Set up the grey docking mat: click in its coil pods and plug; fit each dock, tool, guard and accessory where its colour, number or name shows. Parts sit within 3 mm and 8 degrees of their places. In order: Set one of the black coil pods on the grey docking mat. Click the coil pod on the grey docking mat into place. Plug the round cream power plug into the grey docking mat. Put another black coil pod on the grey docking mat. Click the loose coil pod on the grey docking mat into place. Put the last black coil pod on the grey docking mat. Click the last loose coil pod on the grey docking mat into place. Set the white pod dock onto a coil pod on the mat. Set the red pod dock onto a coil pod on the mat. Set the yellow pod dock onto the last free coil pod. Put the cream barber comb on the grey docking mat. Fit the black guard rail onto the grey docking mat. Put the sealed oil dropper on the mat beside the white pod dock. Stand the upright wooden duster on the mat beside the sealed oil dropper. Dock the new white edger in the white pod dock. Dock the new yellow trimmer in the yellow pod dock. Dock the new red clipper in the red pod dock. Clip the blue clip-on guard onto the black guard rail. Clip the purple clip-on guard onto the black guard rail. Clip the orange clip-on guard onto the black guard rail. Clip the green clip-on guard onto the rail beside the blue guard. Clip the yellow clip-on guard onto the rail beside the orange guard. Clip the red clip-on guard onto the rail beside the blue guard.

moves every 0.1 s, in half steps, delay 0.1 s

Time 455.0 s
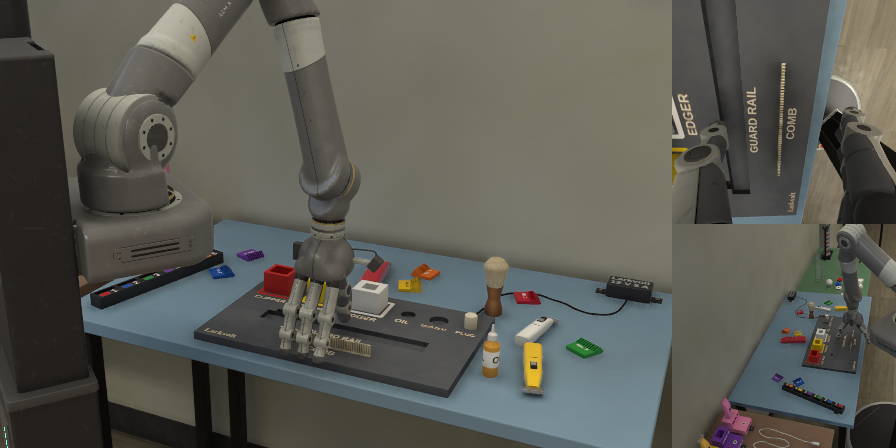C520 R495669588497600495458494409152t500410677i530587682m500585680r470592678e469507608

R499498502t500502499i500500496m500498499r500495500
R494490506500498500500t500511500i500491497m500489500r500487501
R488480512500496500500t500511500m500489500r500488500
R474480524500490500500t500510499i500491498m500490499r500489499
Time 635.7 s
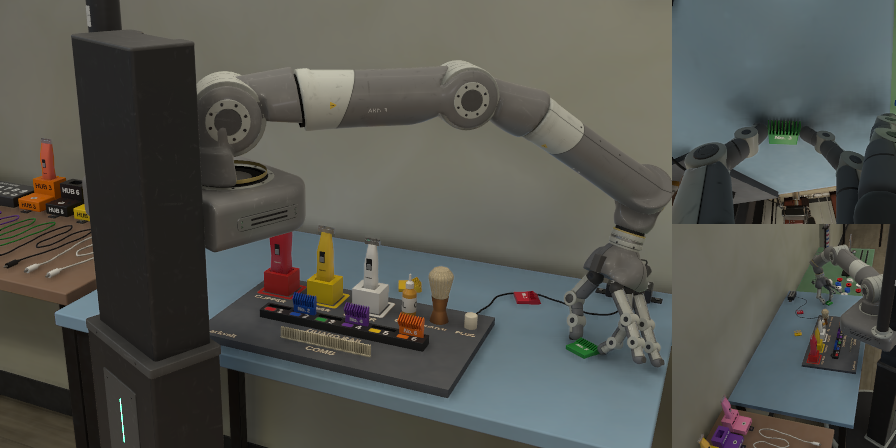C520 R618677595471594482553500415043t500466676i530620661m500532678r470624657e553565594

R500492500502500501500i500498501m500495499r500496503
R498478499t500502500i500495504r500495505
R489462495511494502500i500494505r500495504
R469452490526484504500i500493505r500494505
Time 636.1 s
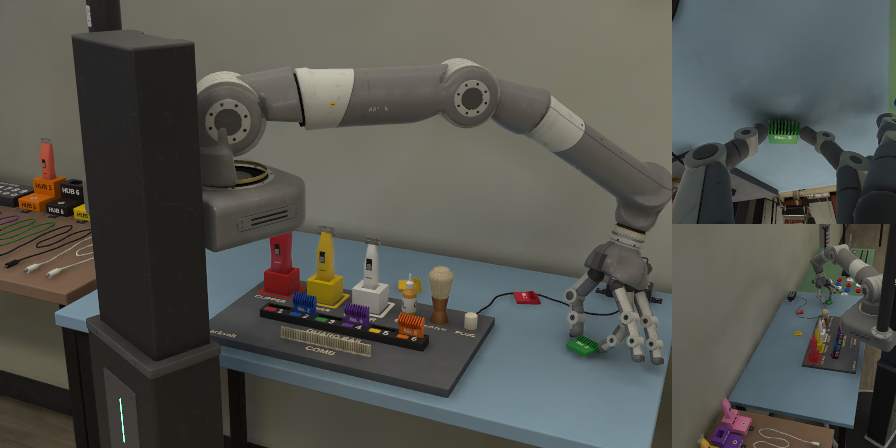C520 R618675595471594482553501415042t500466675i530619662m500531678r470620660e552563593

R451448484536476506500r500493505
R435460479549468504500i500496502r500494504
R422474478562464503500
R417482475567462499500e468448354
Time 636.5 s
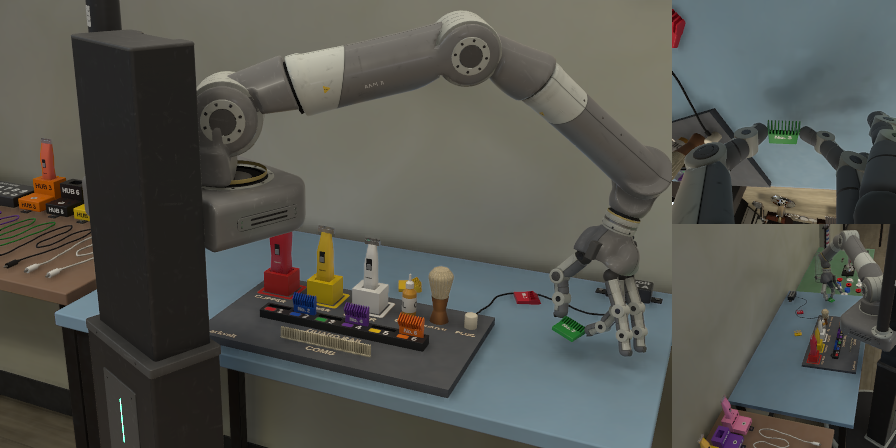C520 R608665592470595502567523429042t500466676i530611667m500531678r470613666e550542579

R417486475564462495500e465474351
R419488476564464492500
R422490478564466488500
R420492477564470483500
